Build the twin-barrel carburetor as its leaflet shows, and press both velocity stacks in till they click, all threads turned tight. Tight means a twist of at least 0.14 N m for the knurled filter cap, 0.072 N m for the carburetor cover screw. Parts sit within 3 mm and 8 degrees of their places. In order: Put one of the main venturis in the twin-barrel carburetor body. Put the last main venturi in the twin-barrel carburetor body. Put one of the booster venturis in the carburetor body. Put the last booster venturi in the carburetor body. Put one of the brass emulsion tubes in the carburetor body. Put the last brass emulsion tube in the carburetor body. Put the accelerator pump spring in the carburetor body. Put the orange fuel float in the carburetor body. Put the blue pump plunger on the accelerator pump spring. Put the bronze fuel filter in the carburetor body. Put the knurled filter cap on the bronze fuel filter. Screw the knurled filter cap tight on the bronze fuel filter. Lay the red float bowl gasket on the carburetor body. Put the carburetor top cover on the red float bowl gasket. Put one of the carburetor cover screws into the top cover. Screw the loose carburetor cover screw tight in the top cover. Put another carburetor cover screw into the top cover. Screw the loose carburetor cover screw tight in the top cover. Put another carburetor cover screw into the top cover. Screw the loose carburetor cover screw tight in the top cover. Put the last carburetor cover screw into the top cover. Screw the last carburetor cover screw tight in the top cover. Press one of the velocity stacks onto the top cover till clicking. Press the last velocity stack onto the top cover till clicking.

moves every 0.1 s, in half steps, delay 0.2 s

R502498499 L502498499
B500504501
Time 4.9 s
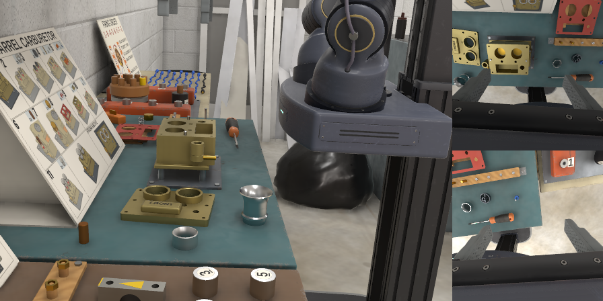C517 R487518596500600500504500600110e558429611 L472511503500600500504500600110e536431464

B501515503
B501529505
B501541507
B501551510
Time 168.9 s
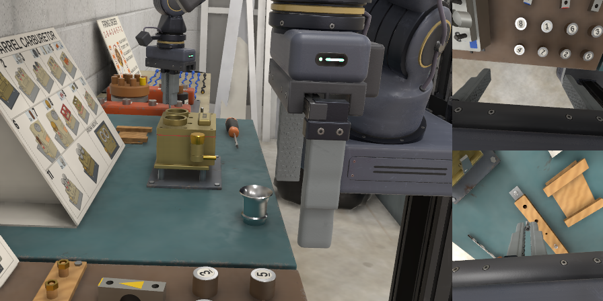C517 R470561534500600500411500546008e515442556 L516538334500600500497500600110e548436391

R504466431500464500500
R505470435500466500500
R506472437500466500500
R506474441500464500500
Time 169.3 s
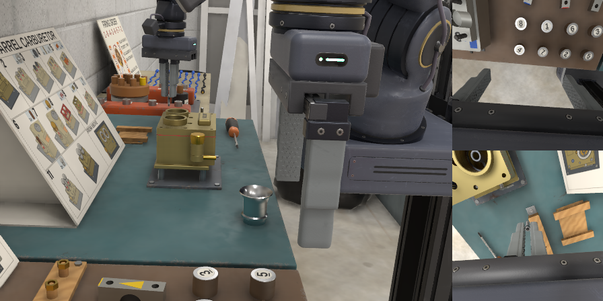C517 R471554518500600500402500520008e515440551 L516538334500600500497500600110e548436391

R505476448497464499500
R504482457497464499500
R504488464500466500500
R503498475500474500500
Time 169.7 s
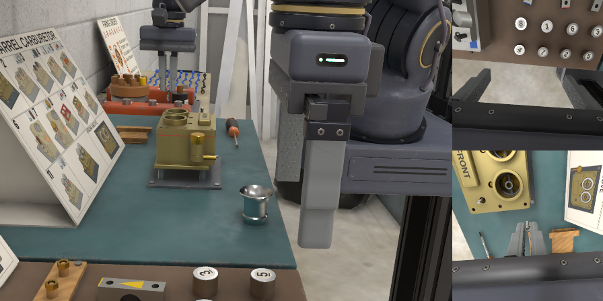C517 R472549506501600500400500492008e514440549 L516538333500600500497500600110e548436391

R503506486500476500500
R502506495498452501500
R502504499498424501500
R503502501500412500500
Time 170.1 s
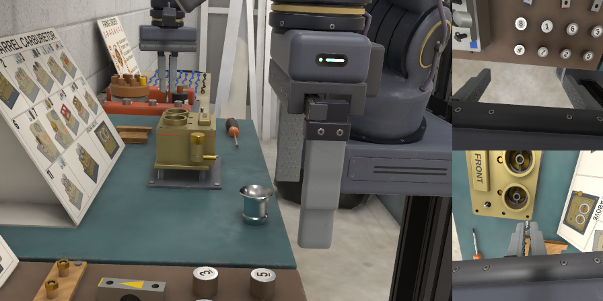C517 R472549502500600500406500465008e512441548 L516538333500600500497500600110e548436391

R503502501500406500500
R502502504500408500500
R502502504500406500500
R503502501498408501500
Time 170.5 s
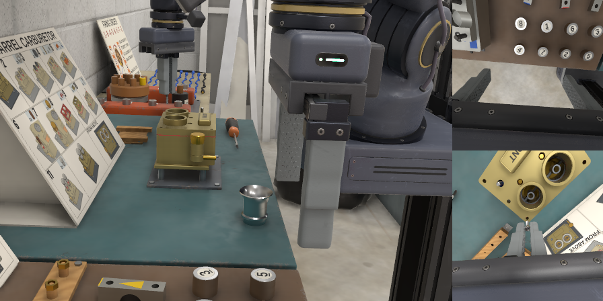C517 R472550502501600500450500413008e509445552 L516538333500600500497500600110e548436391

R503502501498408501500
R501500502500408500500
R501500502500412500500
R501500502500448500500
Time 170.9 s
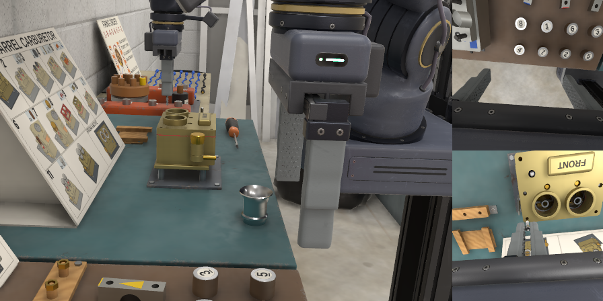C517 R472551502501600500519500402008e507448557 L516538333500600500497500600110e548436391

R503500503500482500500
hold
hold
R501506502
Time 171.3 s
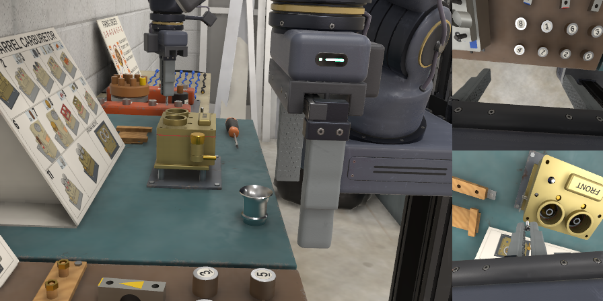C517 R472551502501600500542500409008e506450558 L516538333500600500497500600110e548436391

R501512502
R501512502
R503510501
hold
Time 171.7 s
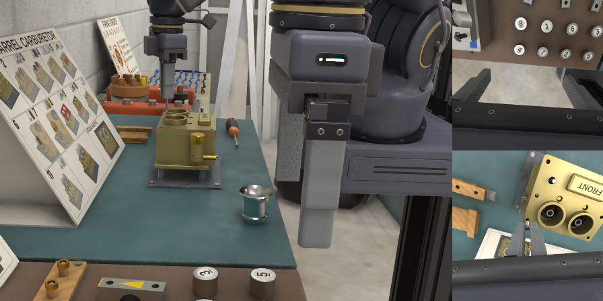C517 R472553502501600500541500409008e505451558 L516538333500600500497500600110e548436391

hold
R501498502
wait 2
R501500502
R501502502
R501504502
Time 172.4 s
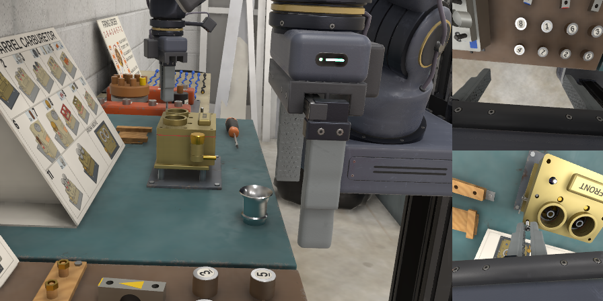C517 R472554502501600500541500409008e504451558 L516538333500600500497500600110e548436391

R503504501
R503506501
R503506501
hold
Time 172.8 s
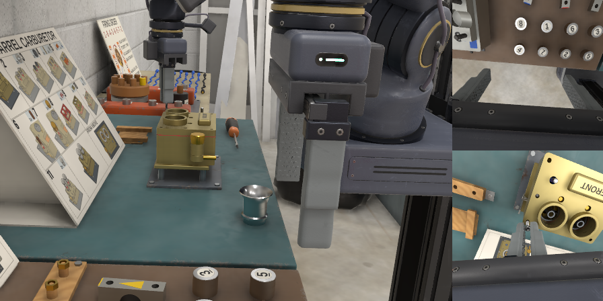C517 R472555502501600500541500409008e504451558 L516538333500600500497500600110e548436391

hold
hold
R502506504
R503510503500498500500
R503506501
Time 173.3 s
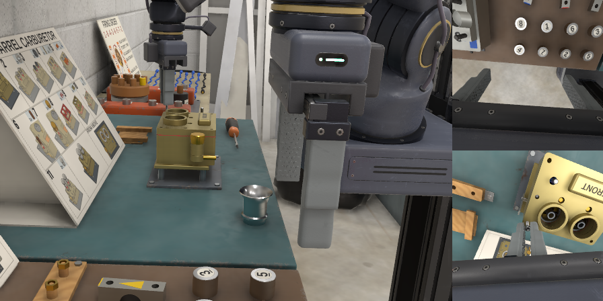C517 R472556502501600500541500409008e503452557 L516538333500600500497500600110e548436391

hold
R501500502
hold
hold
hold
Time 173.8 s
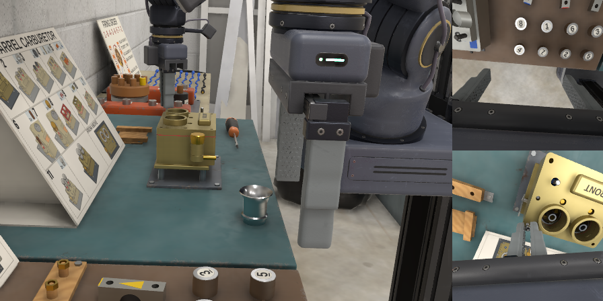C517 R472557502501600500542500409008e503452557 L516538333500600500497500600110e548436391

R503500501
R503502501
R501504502
R501506502
hold
R503502501
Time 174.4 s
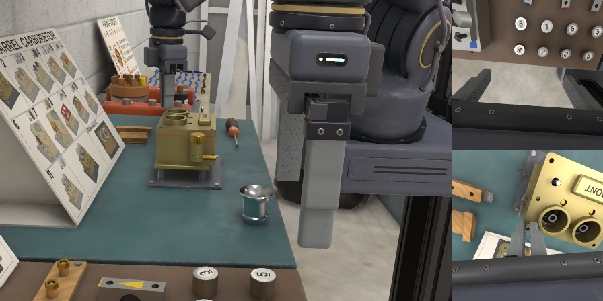C517 R472558502501600500542500409008e502453557 L516538333500600500497500600110e548436391

Re498506505
hold
hold
R502500504
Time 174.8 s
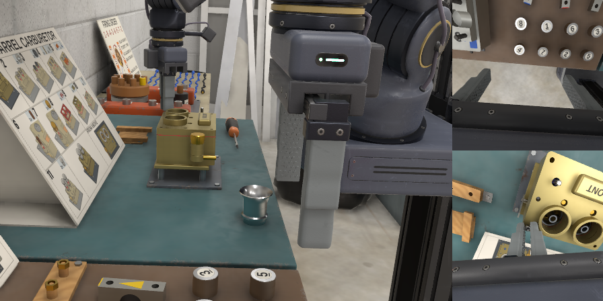C517 R472559502501600500542500409008e502454558 L516538333500600500497500600110e548436391

R501502502499500503500
R501504502
hold
R501502502
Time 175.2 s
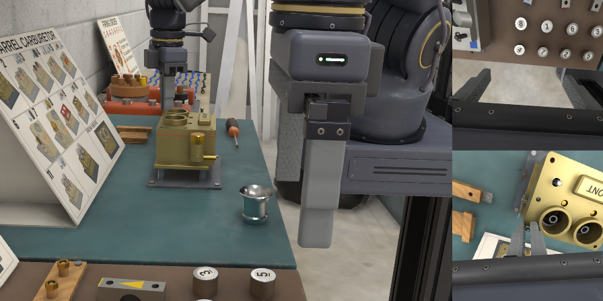C517 R472559502500600500542500409008e502454558 L516538333500600500497500600110e548436391

hold
hold
R501502502500546500500
R501502502500590500500
R501502502500606500500
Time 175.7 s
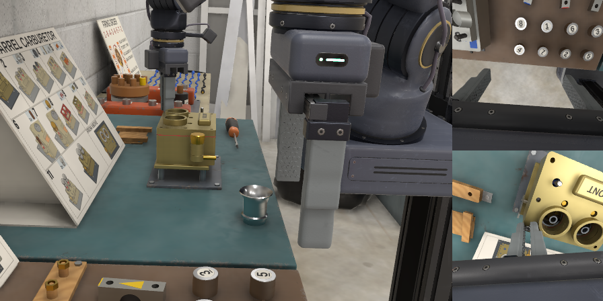C517 R472559502500600500530500405008e502453557 L516538334500600500497500600110e548436391

R501502502500604500500
R501502502500604500500
R501502502500604500500
R501502502500606500500
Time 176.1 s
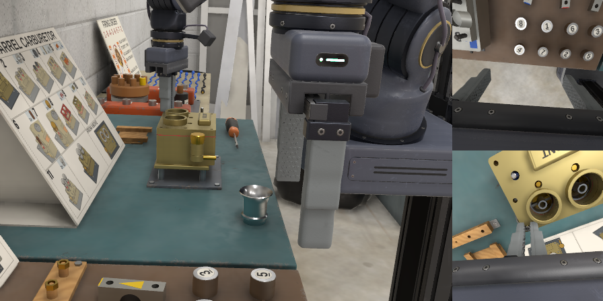C517 R472559502500600500452500412008e504449551 L516538333500600500497500600110e548436391

R501502502500608500500
R501502502501604502500
R501502502500606500500
R501502502500606500500
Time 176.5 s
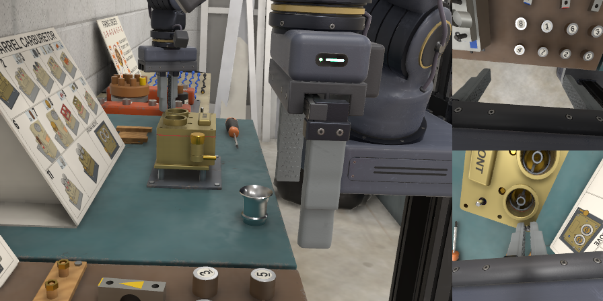C517 R472559502500600500404500472008e507445545 L516538333500600500497500600110e548436391

R501502502500608500500
R501502502500606500500
R501502502500604500500
R501502502500604500500
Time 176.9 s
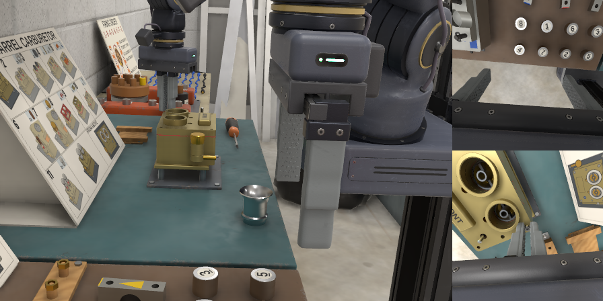C517 R472559502500600500414500550008e509442538 L516538333500600500497500600110e548436391

R501502502500608500500
R501502502501606502500
R501502502501606502500
R501502502500606500500
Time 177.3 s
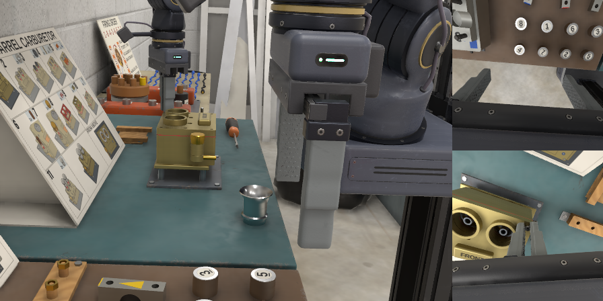C517 R472559502500600500475500597008e512440531 L516538333500600500497500600110e548436391

R501502502500606500500
R501502502500608500500
R501502502501606502500
R501502502501608502500
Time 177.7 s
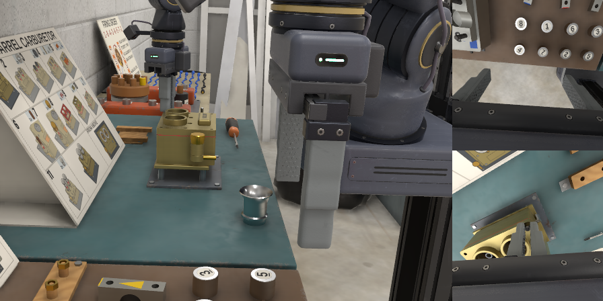C517 R472559502501600500552500586008e515438523 L516538333500600500497500600110e548436391

R501502502500604500500
R501502502498606501500
R501502502501606502500
R501502502501608502500
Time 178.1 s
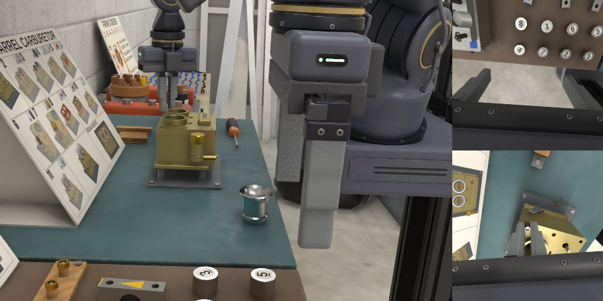C517 R472559502501600500597499523008e518438514 L516538333500600500497500600110e548436391

R501502502501604502500
R501502502500606500500
R501502502500608500500
R501502502501606502500
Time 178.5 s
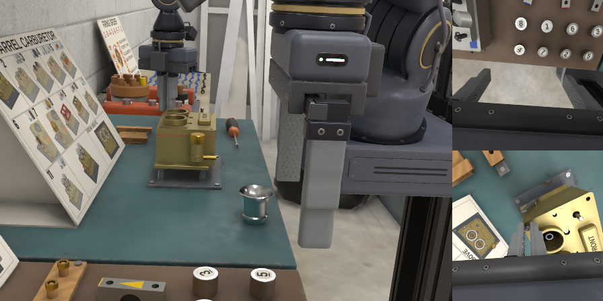C517 R472559502501600500584499445008e521440504 L516538333500600500497500600110e548436391

R501502502501598502500
R501500502501560502500
R501500502500522500500
R501500502500506500500
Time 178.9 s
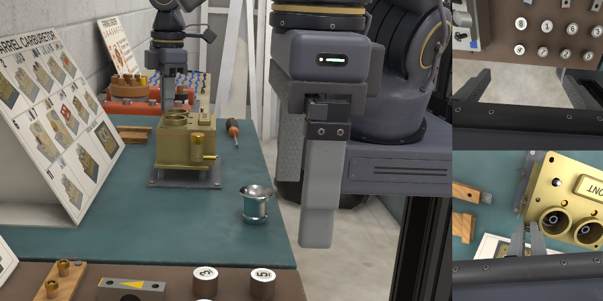C517 R472559502500600500534500406008e524442495 L516538333500600500497500600110e548436391

hold
hold
R501500502500500500510
R501500502501500502505
hold
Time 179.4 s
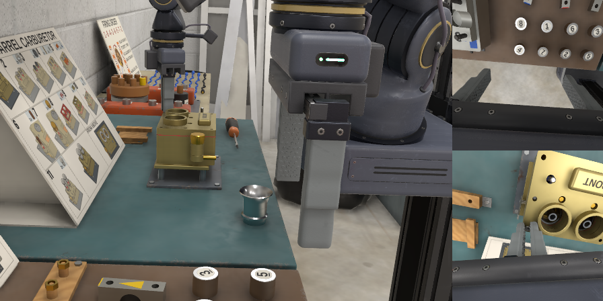C517 R472559502500600500531500405008e524443494 L516538333500600500497500600110e548436391

hold
hold
hold
hold
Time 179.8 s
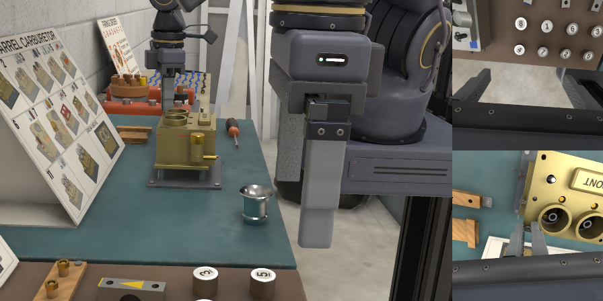C517 R472559503500600500531500405017e524443494 L516538334500600500497500600110e548436391

hold
hold
hold
hold
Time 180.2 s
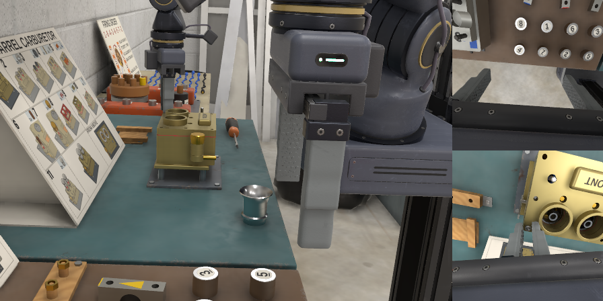C517 R472560502500600500531500405013e524443494 L516538333500600500497500600110e548436391

R503488503
R503476503499492498500
R501482502500456500500
R501494502500418500500
R501498502500400500500
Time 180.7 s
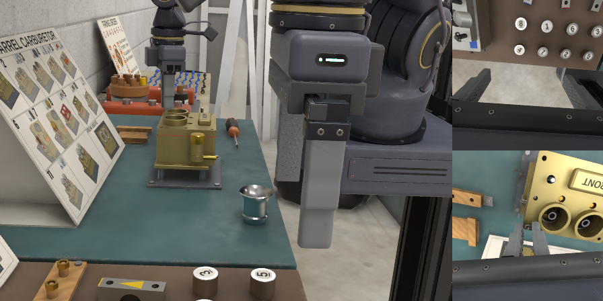C517 R472557502500600500537500407013e525441497 L516538333500600500497500600110e548436391

R501498502500396500500
R502498504500398500500
R503500503500400500500
R503500501500398500500
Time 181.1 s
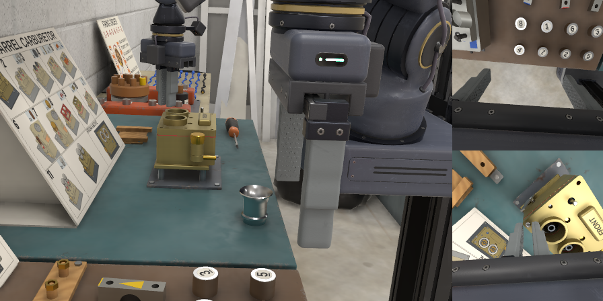C517 R472556502500600500591500458013e522438507 L516538334500600500497500600110e548436391

R501498502500398500500
R501498502500396500500
R503500501499400498500
R503500501499398498500
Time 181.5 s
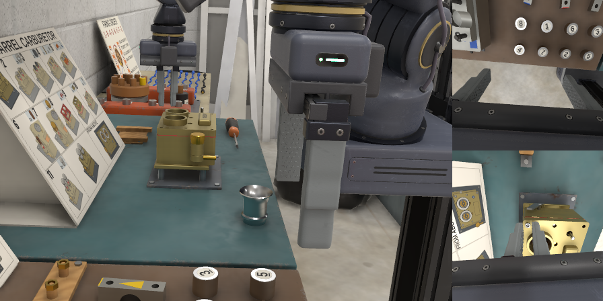C517 R472556502500600500594500534013e520437516 L516538333500600500497500600110e548436391

R501498502500400500500
R501498502500396500500
R503500503500396500500
R503498503500398500500
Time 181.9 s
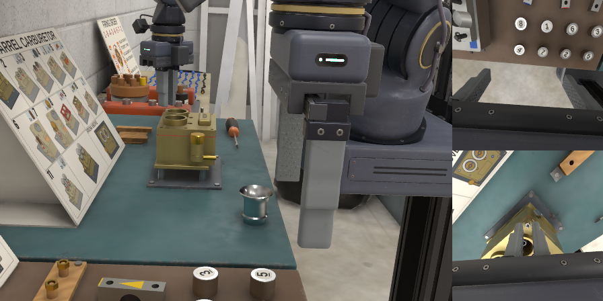C517 R472556502500600500543500590013e516437525 L516538333500600500497500600110e548436391

R503498501500400500500
R501500502500398500500
R501500502500396500500
R501498502500398500500
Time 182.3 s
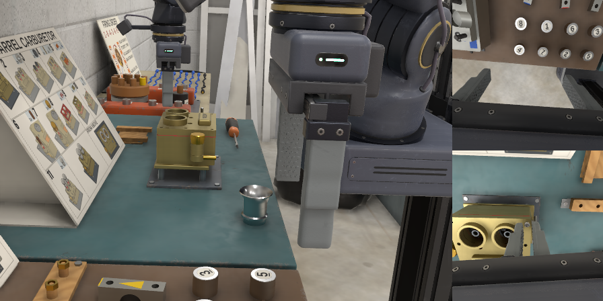C517 R472556502500600500466500594013e514439532 L516538333500600500497500600110e548436391

R503498501500400500500
R503500501500396500500
R503500503500398500500
R502500504500396500500
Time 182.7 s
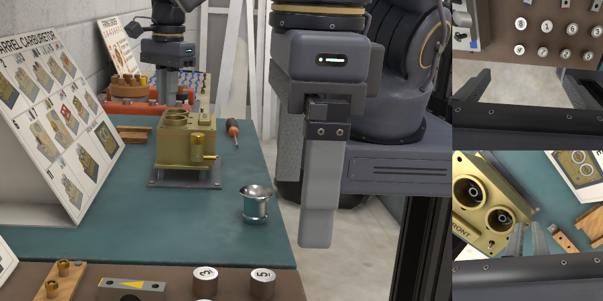C517 R472556502500600500410500543013e511441539 L516538333500600500497500600110e548436391

R501500502500400500500
R503500501500400500500
R503498501500396500500
R503498501500400500500
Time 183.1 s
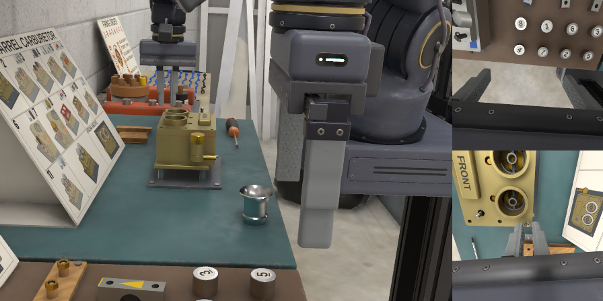C517 R472556502500600500406500466013e509444546 L516538333500600500497500600110e548436391

R501500502500400500500
R501500502500400500500
R503500501500398500500
R503498501500398500500
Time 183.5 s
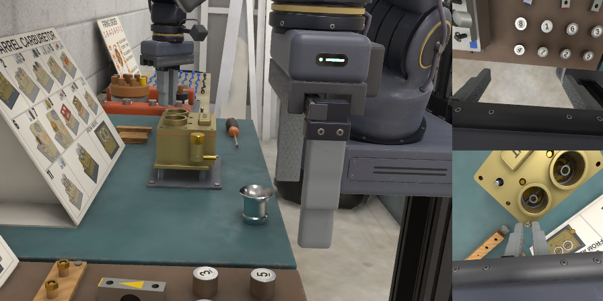C517 R472556502500600500457500410013e506447552 L516538333500600500497500600110e548436391

R501498502500398500500
R502500504500398500500
R503502501500406500500
R503506501500440500500
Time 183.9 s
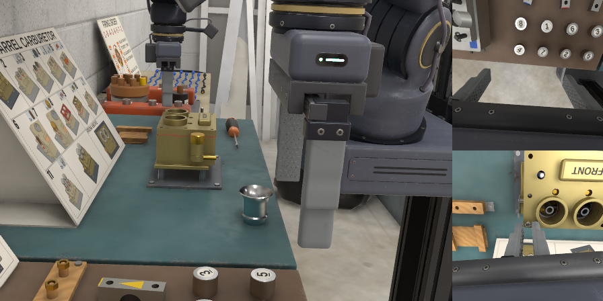C517 R472556502500600500532500405013e504451557 L516538333500600500497500600110e548436391

R501510502
R503510501500498500500
R503508501
R503506501
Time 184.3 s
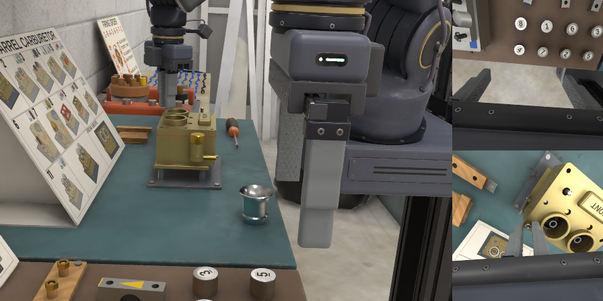C517 R472558502500600500564500423013e502454558 L516538333500600500497500600110e548436391

hold
hold
hold
R501498502500500500487
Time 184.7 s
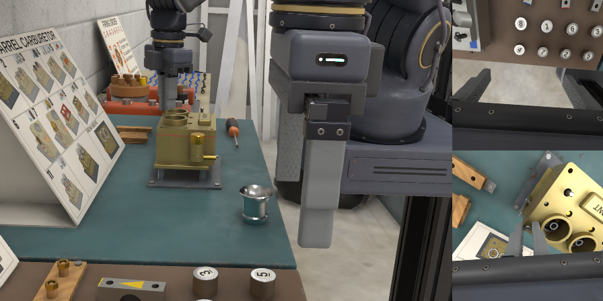C517 R472559502500600500564500423013e502454558 L516538333500600500497500600110e548436391

hold
hold
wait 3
R501500502500524500500
R503500501500564500500
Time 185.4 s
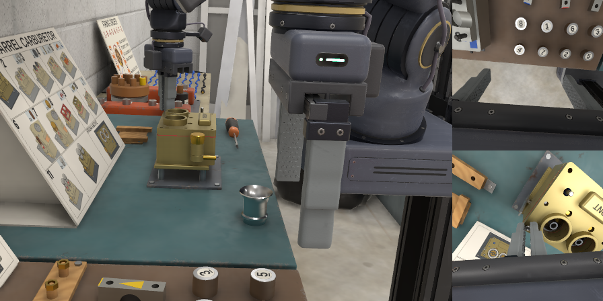C517 R472559502500600500564500423007e502454558 L516538333500600500497500600110e548436391

R503500501498594501500
R503500501500602500500
R501500502500602500500
R502498504500602500500
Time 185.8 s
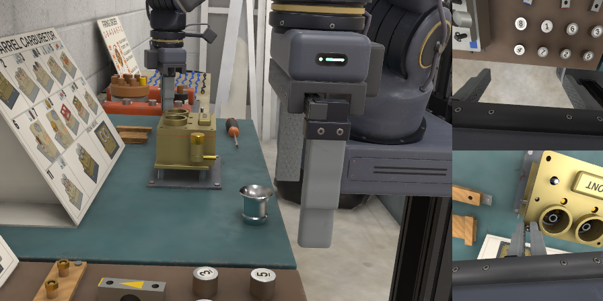C517 R472559502500600500517500402007e503451554 L516538334500600500497500600110e548436391

R501498502501602502500
R501500502501602502500
R501498502500602500500
R501498502500604500500
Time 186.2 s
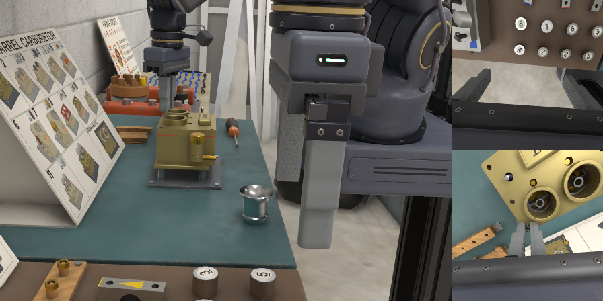C517 R472559502500600500444500417007e506447548 L516538333500600500497500600110e548436391

R501498502500602500500
R501498502500602500500
R501498502500602500500
R501498502500604500500
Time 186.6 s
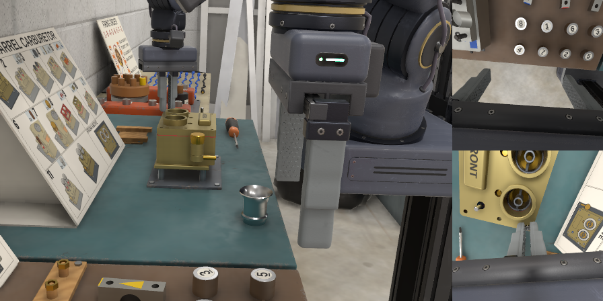C517 R472559502500600500402500481007e508444542 L516538333500600500497500600110e548436391

R501498502501602502500
R501498502501600502500
R501498502500600500500
R501498502500602500500
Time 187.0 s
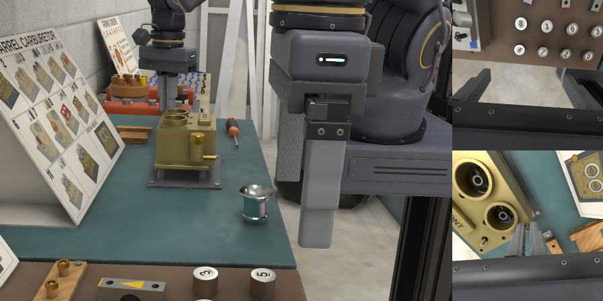C517 R472559502500600500418500557007e511441535 L516538333500600500497500600110e548436391

R501498502500604500500
R501498502500600500500
R501498502501602502500
R501498502501602502500
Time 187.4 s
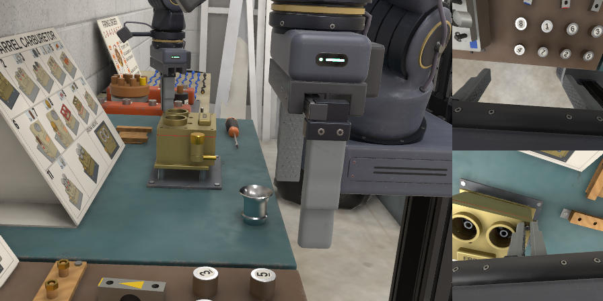C517 R472559502501600500482500598007e513439528 L516538333500600500497500600110e548436391

R501498502500602500500
R501498502500602500500
R501498502501602502500
R501498502501602502500
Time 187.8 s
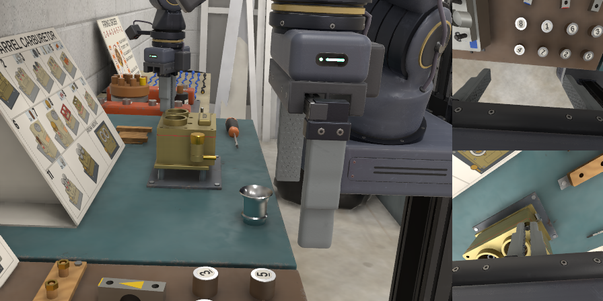C517 R472559502501600500556500583007e516438520 L516538333500600500497500600110e548436391

R501498502500604500500
R501498502500602500500
R501498502500602500500
R501498502501600502500
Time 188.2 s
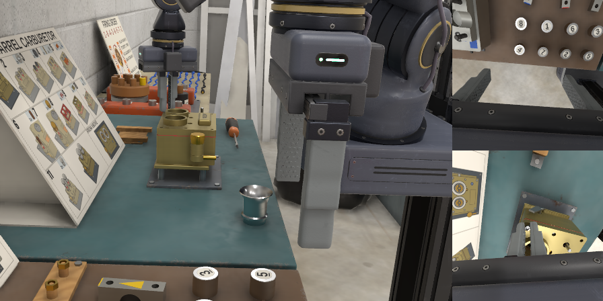C517 R472559502501600500598500519007e519439511 L516538333500600500497500600110e548436391

R501498502501602502500
R502498504500602500500
R502498504500600500500e511512459
R502498504500600500500
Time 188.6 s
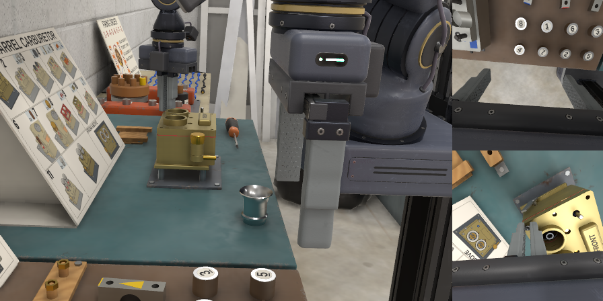C517 R472559502500600500583500444007e522440501 L516538333500600500497500600110e548436391

R501498502500580500500
R501498502502538499500
hold
R501498502501500502500
